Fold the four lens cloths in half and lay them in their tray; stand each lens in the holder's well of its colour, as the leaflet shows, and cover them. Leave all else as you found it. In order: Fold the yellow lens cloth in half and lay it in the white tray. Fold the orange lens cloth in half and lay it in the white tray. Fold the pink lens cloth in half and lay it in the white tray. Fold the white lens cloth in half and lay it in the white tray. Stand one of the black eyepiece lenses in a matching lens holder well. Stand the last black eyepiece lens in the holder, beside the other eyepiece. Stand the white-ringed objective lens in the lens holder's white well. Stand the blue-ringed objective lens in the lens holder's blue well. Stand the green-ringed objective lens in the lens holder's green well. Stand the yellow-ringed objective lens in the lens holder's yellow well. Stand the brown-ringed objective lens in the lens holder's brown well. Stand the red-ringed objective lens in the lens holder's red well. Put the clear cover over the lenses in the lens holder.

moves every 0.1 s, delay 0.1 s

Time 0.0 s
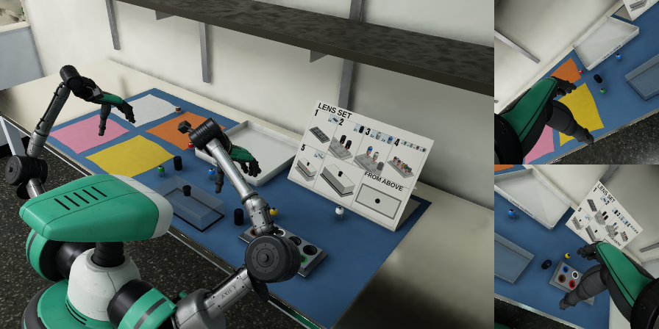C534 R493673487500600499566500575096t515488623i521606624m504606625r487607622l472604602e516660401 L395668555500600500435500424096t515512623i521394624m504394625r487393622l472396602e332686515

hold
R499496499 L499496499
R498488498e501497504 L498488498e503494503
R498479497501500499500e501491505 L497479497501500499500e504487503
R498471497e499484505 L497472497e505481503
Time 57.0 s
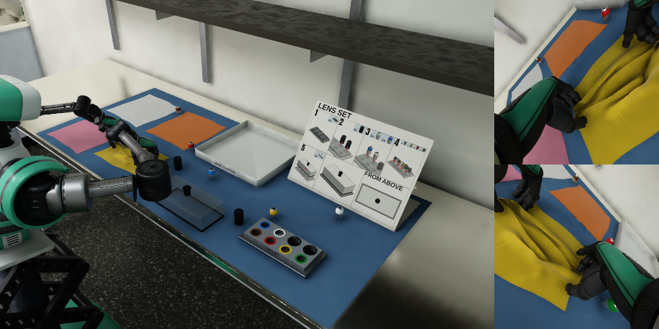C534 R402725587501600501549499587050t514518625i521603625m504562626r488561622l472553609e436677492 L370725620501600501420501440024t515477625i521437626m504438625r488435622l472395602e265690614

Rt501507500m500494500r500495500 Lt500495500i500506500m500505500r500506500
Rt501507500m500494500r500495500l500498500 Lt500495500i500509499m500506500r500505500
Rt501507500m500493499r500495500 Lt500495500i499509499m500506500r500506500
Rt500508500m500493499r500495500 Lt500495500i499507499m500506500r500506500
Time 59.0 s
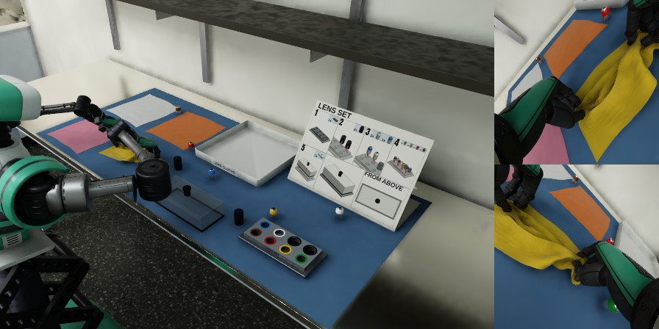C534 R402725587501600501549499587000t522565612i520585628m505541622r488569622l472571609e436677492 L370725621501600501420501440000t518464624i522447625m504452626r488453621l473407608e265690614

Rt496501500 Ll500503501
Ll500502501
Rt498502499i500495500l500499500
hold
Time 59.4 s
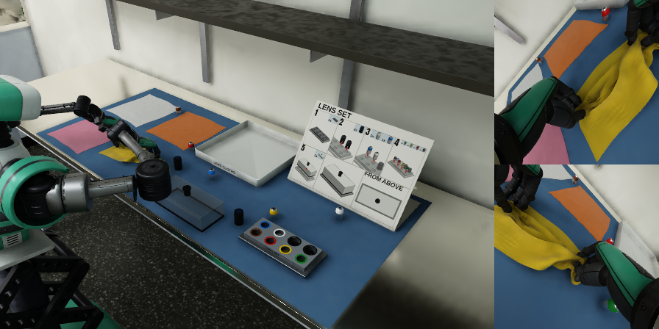C534 R402725587501600501549499587000t520565613i520584628m505539621r488568622l472571609e436677492 L370725620501600501420501440000t519464624i522447625m504452626r488453621l473411609e265690614

Rr500499500
Rl500499500 Li497519491
hold
Lm501510494
Li496518492
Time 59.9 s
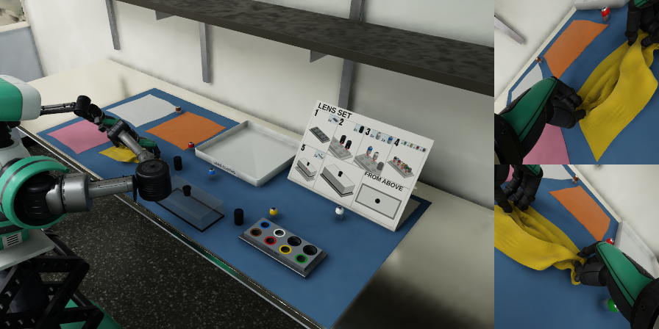C534 R402725587501600501549499587000t520565613i520584628m505539621r488567622l472570609e436677492 L370725620501600501420501440000t520464624i524447625m504452626r488453621l473411609e265690614

Rt498499501i500497500m500502501r500502500l500501500 Lt499471487i496515494m501507496r499497502l500499500
Rt496475512i500506500m498523508r499514502l500511500 Lt497494499i499494502m501488503r497478506l500494498
R500501500t495445514i501517498m498552508r499531501l500523498 Lt497530503i501469503m499461505r495456504l500489495
Rt496433510i501521496m500561503r500532500l499526496 Lt497544500i499453499m501446501r500448499
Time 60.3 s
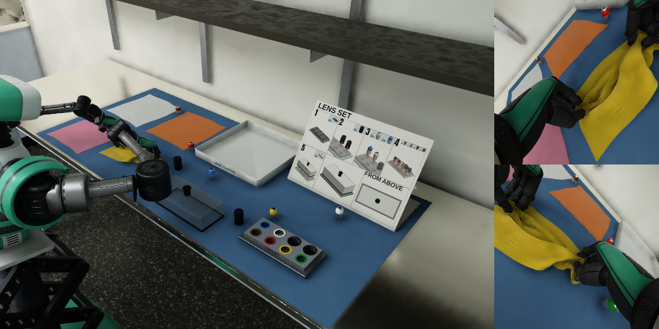C534 R402725587501600501549499587017t517543624i521591628m503558627r487583624l472581609e436677492 L370724620501600501420501440012t517467625i522439628m503441627r485432627l472406607e265690614

Rt498445499i501516496m501551497r501518499l500520495 Lt499544498i498453496m502453498r501463495
Rt500469495m502538494r501511498l501510496 Lt499526496i499469492m504466495r501483496l501496498
Rt500487497m502525493r500506498l501506496 Li500490497m503476492r502493498l500494497
Ri499501500m501519494r500505499 Li501500500m502483494r502497499l499494497
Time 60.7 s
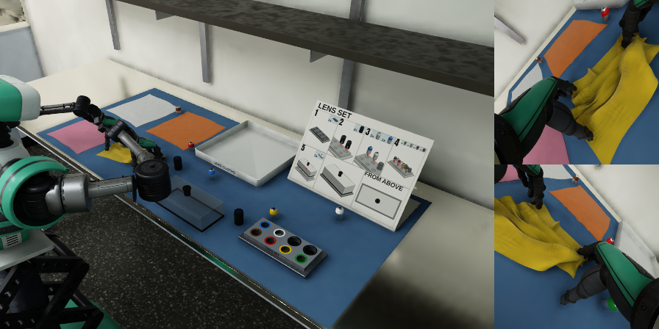C534 R402726587501600501549499587096t515489623i522607624m505605625r487606622l472600604e436677492 L370725620501600501420501440096t515510624i521391623m505393625r486396622l473402606e265690614

Lm499500501l499494497
Ri499498501m499506498r501500500 Lm498509504
Ri499499500m499499501r500498500 Lm498511504
Rm499493503r500498500 L500500500
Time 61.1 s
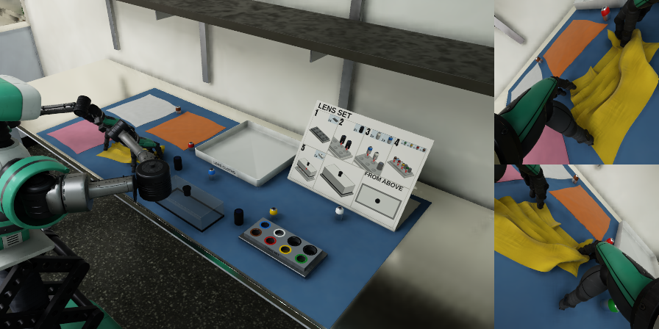C534 R402726587501600501549499587096t516487623i521607624m505620620r488608621l473601604e436677492 L370725620501600501420501440096t515513623i521394624m505390624r488393622l472396602e265690614

Rm499488504
Rm500488504
Rm500490503
Rm500493502
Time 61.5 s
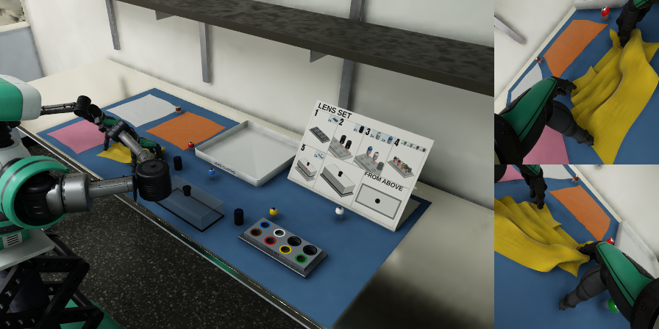C534 R402726587501600501549499587096t515487623i521606624m504607625r487607621l473601604e436677492 L370725620501600501420501440096t515513623i522394624m504393625r488393622l472396602e265690614

hold
Rm500497501
hold
hold
Ri501500500m500498500
hold
Rm501499500
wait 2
Rm500500501
Rm499500500
hold
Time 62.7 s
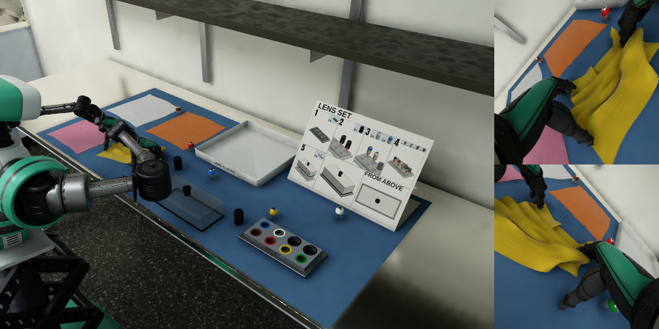C534 R402725587501600501549499587096t516487623i522606624m504605626r487607621l473601604e436677492 L370725620501600501420501440096t515513623i522394624m504393625r488393622l472396602e265690614

Rm500500499
Rm500501500
hold
Rm500501500
hold
hold
Rm500501500
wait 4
Rm500502499
hold
Rm500501500
hold
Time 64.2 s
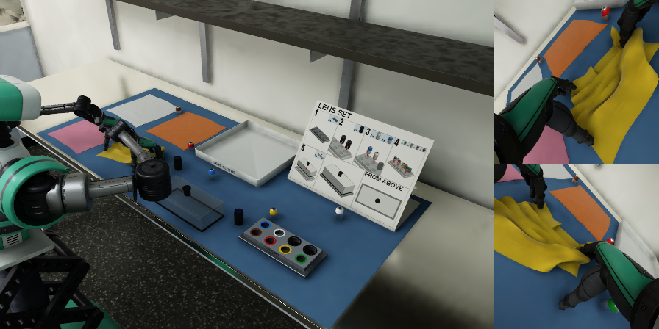C534 R402726587501600501549499587096t516487623i522606624m504607625r487607621l473602604e436677492 L370725620501600501420501440096t515513623i522394624m504393625r488393622l472396602e265690614

Rm500499500
Rm500499500
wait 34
R500495500 L500496500
R500490500 L500493500
R500485500 L500489500
R500484500 L501487500
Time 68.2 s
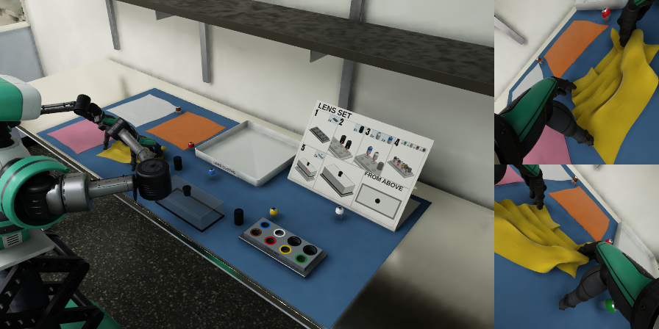C534 R402722587501600501549499587096t516487623i522606624m504606625r487607621l473602604e436676492 L370723620501600501420501440096t515513623i522394624m504393625r488393622l472396602e265689614

R500483500 L501486501
R501484500t499502501i500499501m500499501r500499500l499502499 L501487502t500499501i500501501m500501500r500501500
R502487501t499501500m500499500 L502488502
R504490502t500504501i499496501m500496500r500496500l499500500 L503489503t500496501i499504501m500503500r500502500l500502501e504494502
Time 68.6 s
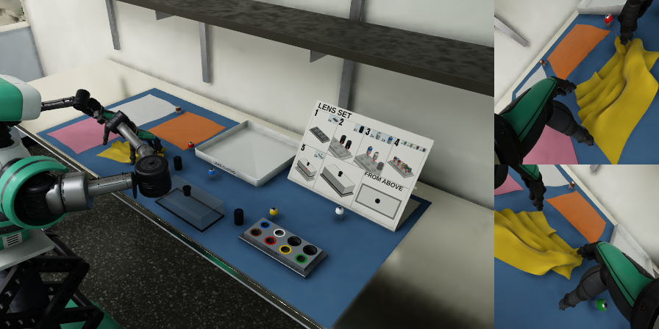C534 R403716587501600501549499587096t515488623i521606624m504606626r487606621l472602603e436673492 L371717621501600501420501440096t515512623i521395625m504394625r488394622l472396602e267688614

R506492504l500499500 L505491505t500494502i500502500m500502500r500503500l500503502
R509493506t500505501i500495501m500498500l500498501 L507492507t500487503i500504501m500504500r500506500l500505503
R513494509t500506501i500494500m500495500r500495500l500497502 L509493509t500495500i500500499m500504500r500504500l500501501
R516495510t500507500i500492500m500492500r500492500l500496502 L511493510t500496499i500501499m500507500r500506500l500504502
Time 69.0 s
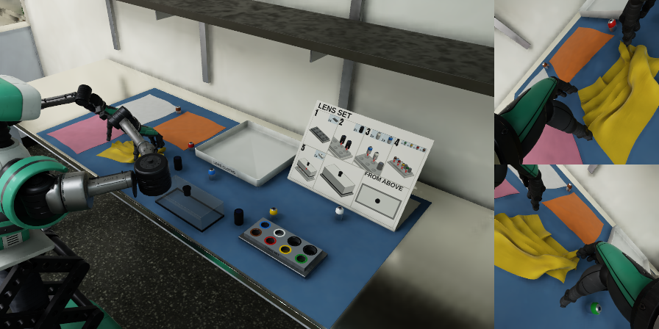C534 R407713590501600501549499587089t515495624i521597625m504600625r487600621l472598606e436672493 L374714624501600501420501440085t515502625i521404627m504399625r488400622l472400605e270687615

R518496512t500510500i500496500m500488500r500489500l500496502 L512495511t500495499i500504498m500511500r500510500l500507503
R518497512i500494500m500489500r500493500l500495502 L512496511t500495500m500512500r500512500
R518498513t500507499i500490500m500489500r500491500l500491502 L512497512t500491500i500503498m500512500r500512500l500507503
R517498512501500500500t500510500i500488500m500494500r500493500l500494502 L511498511i500506499m500511500r500505500l500506501
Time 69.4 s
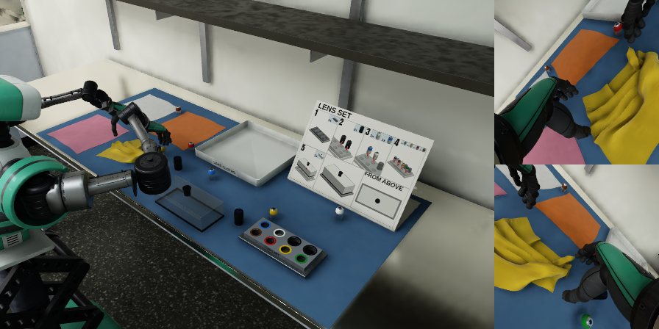C534 R414712595500600501549499587069t515504624i521589625m504587625r488590621l472590609e435672494 L378712628500600501420501440070t515496625i521409625m504412625r488413622l472410609e275687616

R515499510t500510500i500490500m500495500l500493501 L510499509t500490500i500511500m500505500r500505500
R512499508t500504500i500495500m500495500r500495500l500495500 L508499507t500496500i500510500m500505500r500505500l500503500
Rt500503500i500497500m500495500r500495500 L504499504t500496500i500505500l500504500
R502499501t500506500i500496500m500498500l500498500 Li500501500m500501500
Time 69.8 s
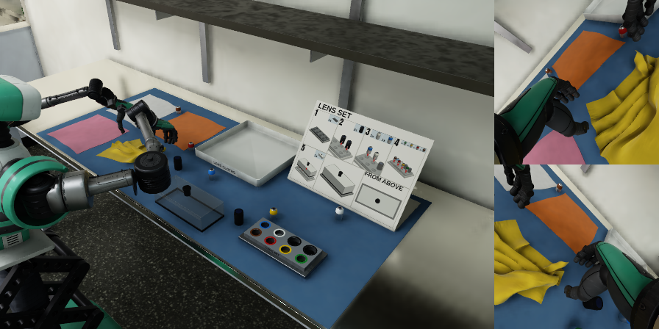C534 R419712598500600501549499587053t515512624i521580625m504581625r488582621l472583609e435673495 L382712632500600501420501440053t515488625i521420625m504420625r488419622l472416610e278687616

Rt500501500i500499500m500499500l500499500 Lt501488499i500506500m500503500
Rt500505500i500497500m500498500r500499500 Lt500500499i500501500m500501500
R500500500t500499500i500502500m500499500 Lt500491499i500505499m500503499
R500500502501500501500t500501500i500499500r500497500l500498500 L501501499500501500500t500502500i501500500m500501500r500503500l500502500
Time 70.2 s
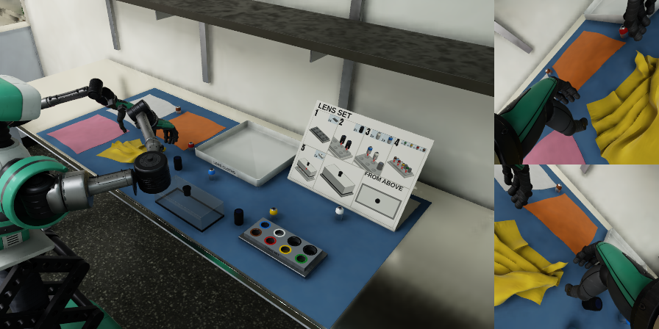C534 R419712598500600501549499587047t515516625i521578625m504579625r488580621l472582609e435673495 L381712632501600501420501440043t515481624i521424625m504422625r488419622l473418610e278687616

R500500505502502504500m500498500 L502502498500502500500m500501500
R499500507503503507500t500504500i500495500m500495500r500495500l500495500 L503504496500504500500t500500501i500502501m500504501r500505500l500503500
R499501509505504508500t500501500i500499500m500499500r500496500 L504506494500506500500t500493500i499504500m500501500l500504500
R499502510506505509500t500510498i500495499m500498499r500494500l500494500 L504508492500507500500t500499500i500502500m500501500l500501500
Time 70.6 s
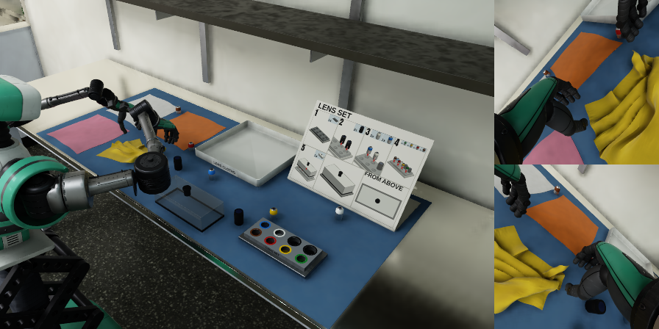C534 R418712601493600506552499586042t515518625i521575625m504575625r488575621l472577609e435674496 L383714630501600501417501444040t515480624i521425626m504425625r488424622l472422610e279687616

R499503511506505509500t500502500i500498500m500498500r500498500l500499500 L504509492500506500500t499500500i500502500m500502500r500504500l500504500
R499504510505505509500t500504500i500495500m500495500r500495500l500495500 L504510494500505499500t500493499i500506499m500504500r500505500l500505500
R499505509504504508500t500502501r500496500 L503511495500504499500t500499500i500503500m500502500r500502500l500500499
R499506507503503505500i500495500m500495500r500496500l500496500 L502511497500503500500t500499500i500502500r500502500l500503500
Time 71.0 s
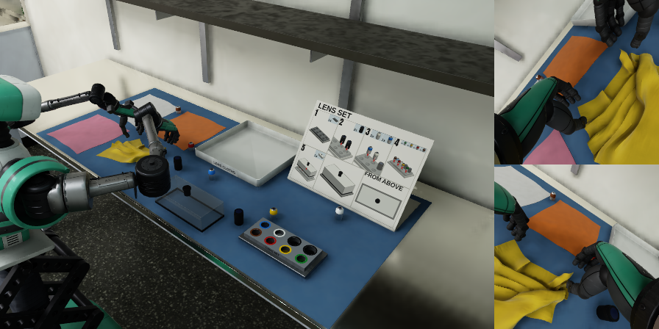C534 R417714605481597513557500582033t515523624i521570625m504572625r488570621l472572609e434677496 L384718628501600501413502450032t515475624i521430625m504427625r488429622l472426609e278689616

R498508504502502503500t500502500i500498500m500499500 L501511498t501489498i500507499m500504499l500502500
R499511502t500512497i500494499m500497499 L501511499t500500501i500501500m500502500
R500514501t500502500i500499500m500498500 L500511499t500495499i500503499m500502499
R500516500t500505499i500497500 L500509499t499505501i500497501m500501501e498500500
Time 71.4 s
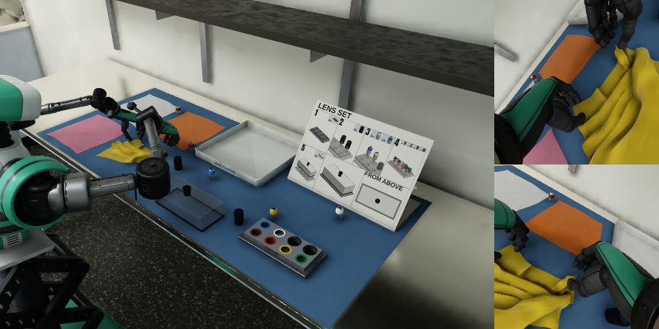C534 R417718607479597515559500581021t515531623i521565625m504568625r488568621l472570609e434679496 L385722627501600501413501451026t515473624i521433625m504429625r488430622l472428609e278691615

R499515500t501510498i500494499m500497500 L500508500
R499510500t500497500i500501500m500499500 L500505500
Rt499493501 Li500499500
R500501499t499491502
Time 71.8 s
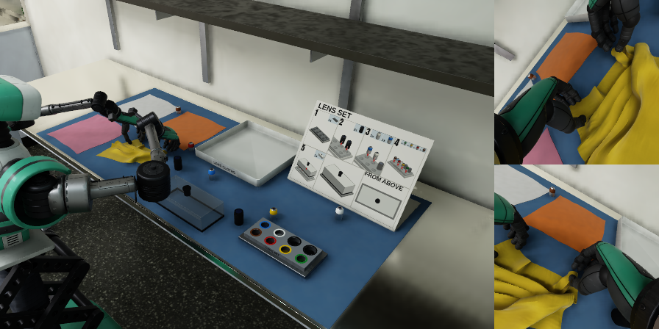C534 R417723607479597515559500581023t515528624i521566625m504567625r488568621l472570609e434681496 L385725627501600501413501451029t515475624i521431626m504430626r488430622l472428609e278691615

hold
Lm499500499
R500500500
hold
Rt500504500i500498500m500498500r500498500l500497500 Lt501498500i500504500m500502500r500503500l500503500
